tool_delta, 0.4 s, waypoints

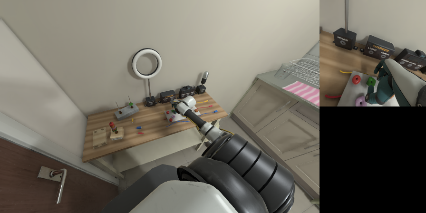R 107 670 573, -25 97 -3, -11 0 99, 23, tips 17 21 106, 17 74 107, 6 43 74, -10 41 66, -21 40 59. Base. Head -36 47. Camera 697, 0 74 67, 100 0 0

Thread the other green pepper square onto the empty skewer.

R495500517499500500492t500505500i501493500m500500500r500500499l500500500 B500500500
